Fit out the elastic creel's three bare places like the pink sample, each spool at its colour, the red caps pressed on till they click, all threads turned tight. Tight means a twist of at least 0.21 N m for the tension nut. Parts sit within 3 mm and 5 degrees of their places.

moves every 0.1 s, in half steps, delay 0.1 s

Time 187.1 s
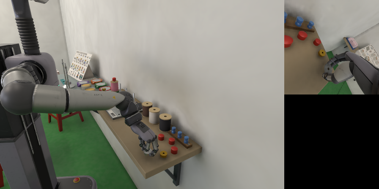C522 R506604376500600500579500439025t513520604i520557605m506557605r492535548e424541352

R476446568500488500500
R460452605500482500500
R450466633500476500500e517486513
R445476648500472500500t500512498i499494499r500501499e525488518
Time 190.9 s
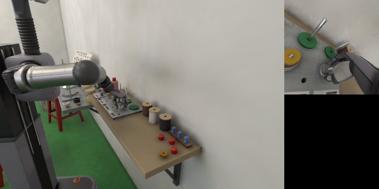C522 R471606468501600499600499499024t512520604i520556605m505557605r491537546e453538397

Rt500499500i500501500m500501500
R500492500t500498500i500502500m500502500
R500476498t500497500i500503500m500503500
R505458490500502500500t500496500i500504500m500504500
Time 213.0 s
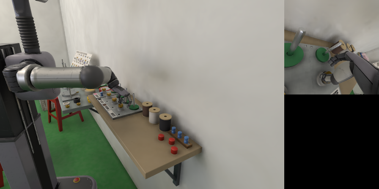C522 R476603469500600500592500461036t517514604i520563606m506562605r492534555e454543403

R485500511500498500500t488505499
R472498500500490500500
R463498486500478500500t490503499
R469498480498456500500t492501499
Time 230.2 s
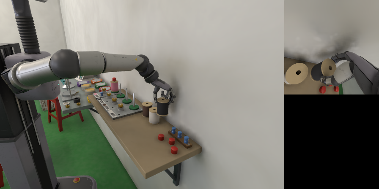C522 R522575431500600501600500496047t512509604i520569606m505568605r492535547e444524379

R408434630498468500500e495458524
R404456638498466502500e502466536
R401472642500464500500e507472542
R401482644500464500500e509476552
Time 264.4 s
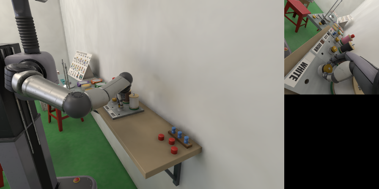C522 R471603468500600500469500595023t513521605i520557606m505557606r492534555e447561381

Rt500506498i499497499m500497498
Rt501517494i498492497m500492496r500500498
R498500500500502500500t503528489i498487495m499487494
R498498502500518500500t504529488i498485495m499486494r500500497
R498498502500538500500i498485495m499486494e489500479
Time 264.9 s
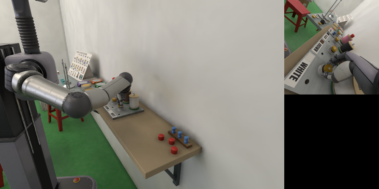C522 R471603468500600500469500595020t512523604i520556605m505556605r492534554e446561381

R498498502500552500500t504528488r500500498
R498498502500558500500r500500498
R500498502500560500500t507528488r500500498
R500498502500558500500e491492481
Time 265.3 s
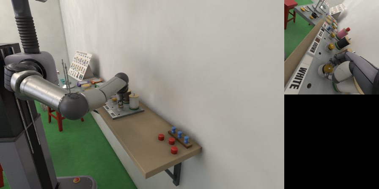C522 R471603468500600500492500600018t508524604i520554605m504555604r492534551e445561378

R502498502500544500500t512528488m500485494r500500498
hold
Rt516528488r500501498
hold
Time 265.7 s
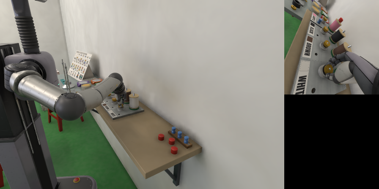C522 R470603468500600500518500598017t504524603i521553605m504556605r492534549e444560375

Rt517529487m500484493
R504498500500502498500
Rt507528488r500501499
hold
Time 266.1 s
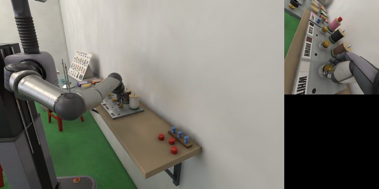C522 R470603468500600500519500598017t514525604i521552605m505556605r492535548e443560375

hold
R504498502500516500500
R506498502500530500500
R506498502500530500500
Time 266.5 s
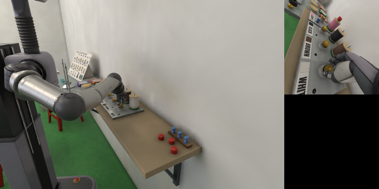C522 R470603468500600501522499598017t513524604i520552605m505557605r492536547e443560375

R506498500
hold
hold
hold
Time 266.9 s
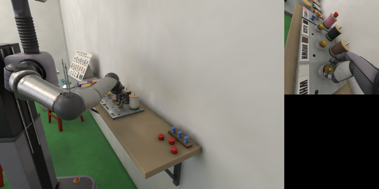C522 R470603468500600501532499595017t511524604i520552604m505557605r492536547e443559374

hold
R506498500498518500500
R508498500498532500500
R508498500500530498500
R508498500500520498500t511528487m499482492r500501500e498506498
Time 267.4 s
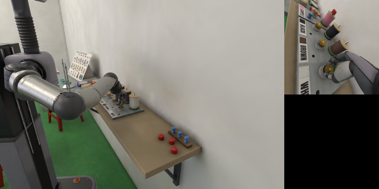C522 R470603468500600500542500591017t510524604i520551604m506557605r492536547e443559374

hold
hold
hold
Rt513529487i497490496m498481492
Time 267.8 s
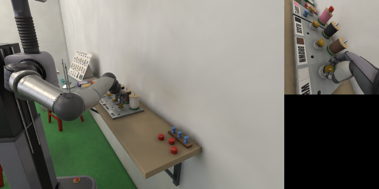C522 R470603468500600501544499590017t510524604i520551604m507557605r492536547e443560374

Rt507515495i498495498m499490496
Rt499500500i500499500m500499500
R508496498t500499500i500501500m500501500
R508496498t500498500i500503500m500503500
R506484498498504500500t501497500i500504500m500504500
R506464498498504500500t501492500i500508500m500508500r500499502
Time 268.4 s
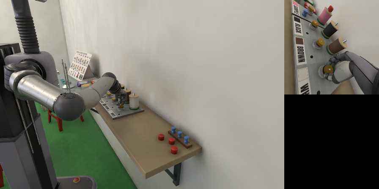C522 R470602468500600501545499589024t509521604i521555605m507560605r492536547e443559374

R511434487498510500500t502491500i500510500m499506500r500498505
R524402468500518500500t502494500i499509500m499503499r500498506e497454484
R548398437500528500500t502498500i499505500r500499505e484454467
R572416405500538500500m499499500r500499504e471464454
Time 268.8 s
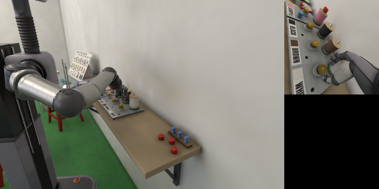C522 R472594466500600500550500587039t511514604i521564605m506566605r492535551e443555373

R593454380500544500500e461480446
R604488365500550500500e457492447
R608516361500554500500e459504454
R608534361498556500500
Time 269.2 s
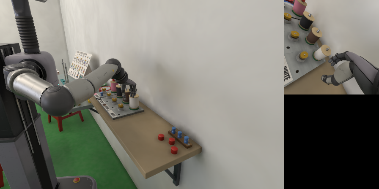C522 R488584446500600501571500571039t512514604i520565605m505565605r492534555e436551363

R606542361498554500500
R606548363498552500500
R604550363500550500500e492514493
R604552365500546498500e498516500
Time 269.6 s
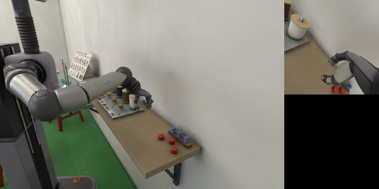C522 R506591424499600500588500547039t512514604i520565605m505565605r492534555e433552360

R589556384498536498500e504522508
R565562414498526498500
R539556449498516498500
R519538477
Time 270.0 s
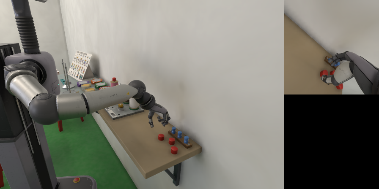C522 R519599407499600500596500529039t512514604i520565605m505565605r492534555e434555361

R506518494
hold
R498500502500500500500
hold
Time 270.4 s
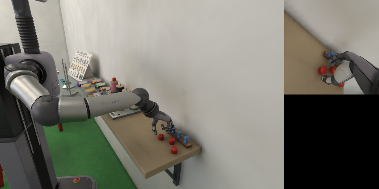C522 R522604404500600500597500526039t512514604i520565605m505565605r492534555e434556361

R498498502
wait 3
R498514502t501505501i500495501m500495500
R498528504
R498530504m500495500
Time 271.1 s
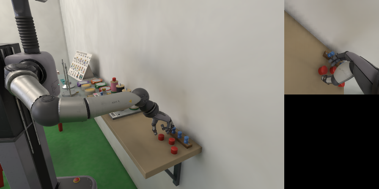C522 R522605404500600500597500526038t512514604i520565605m505564605r492534555e434556361

R498520502t500505500i500494500m500495500
Rt500505500i500493500m500495500
Rt500506500i500493500m500495500
Rt500505500i500493500m500495500
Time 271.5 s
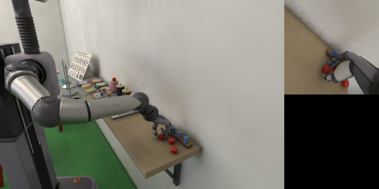C522 R522609405500600500597500526023t513521605i520556606m505557605r492534555e434558362

Rt500502499i499497499m500499499
Rt501509497i499495498m500497498r500500499
R498498502t502516495i498492497m500494497r500500498
R498490502t502521493i499490497m500492497
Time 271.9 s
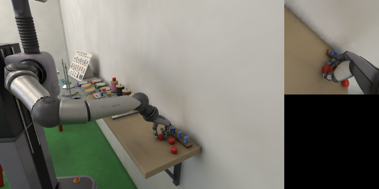C522 R522609404500600500597500526021t512521605i520554606m505555605r492534555e434558362

R498482502t502519494r500500497
R498466502
R498458502r500500498
R498464502r500500498
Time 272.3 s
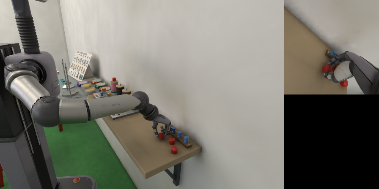C522 R522607404500600500597500526019t513523604i521554606m505555605r492534552e434557362

R498478502
Rr500500498
hold
Ri497489496r500501498
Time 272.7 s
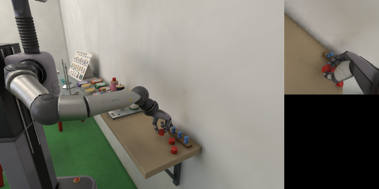C522 R522603404500600500597500526019t513523604i521554606m506555605r492534550e434555361

hold
R497484508
R491460519500498500500
R477440548500496500500i499489497r500501499e502486500
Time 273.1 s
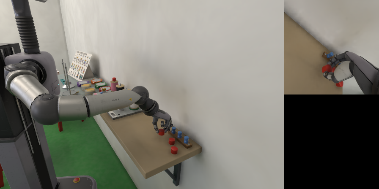C522 R521602405500600500597500526019t513523604i520554605m505555605r492535548e434554361

R459434583500494500500e508484505
R443442616500490500500e515488513
R432452636500488500500e521488521
R429458645500486500500e530490532
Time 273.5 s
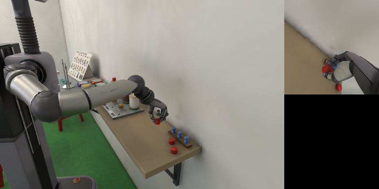C522 R515592418500600500596500529019t513523604i521554606m505555605r492536547e436552363

R425464649500486500500e537490542
R425464649500486500500e541492552
R425466649500484500500e546492563
R425464649500484500500e549488573
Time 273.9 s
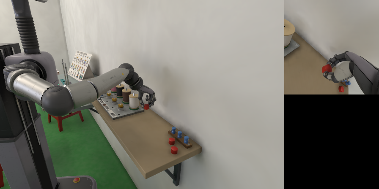C522 R503586441500600500593500537019t513523604i521554606m506555605r492536547e442551370

R427464649500482500500e549488583
R425464649500482500500
R425464649500482500500
R425464649500484500500e541476610
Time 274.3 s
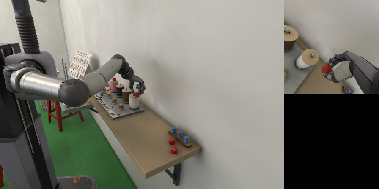C522 R493581462500600500590500544019t513523604i521554606m506555605r492536547e448549380

R425466649500484500500e533476616
R425466649500484500500e526480625
R425466649500484500500e516474629
R425470649502486500500e506474636
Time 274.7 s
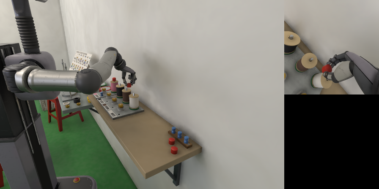C522 R479575489500600500585500553019t513523604i521554606m506555605r492536547e454544404

R425482647502488500500e496480634
R436506628502490500500e489492619
R452538595500492500500e489514585
R470552558500494500500e493526549
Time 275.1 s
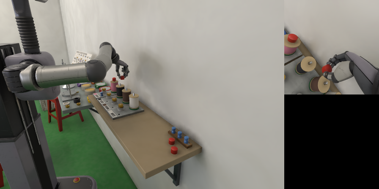C522 R468574511500600500581500559019t513523604i521554606m506555605r492536547e453542424

R486546527
R493532508t503518494r499501499
R496518502
R498508500
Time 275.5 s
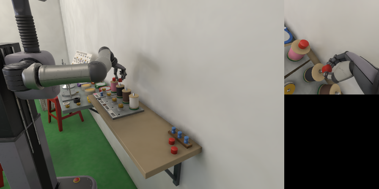C522 R465581516500600500580500560019t513523604i521554606m506555605r491536547e453545426

hold
hold
hold
R498500498504500500500
R498504498506500500500
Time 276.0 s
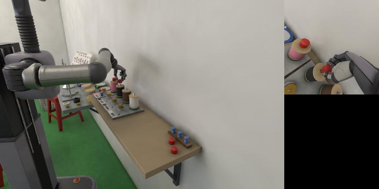C522 R465581516500600500580500561019t513523604i521554606m506555605r491537546e453545426

R498508498
R500512498
R500516500
R498518502
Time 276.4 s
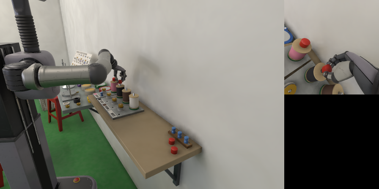C522 R465583516500600503580499560019t513523604i521554606m506555605r491537546e453546425

R498518502
R498520500
R500520500
R500522500500500500500
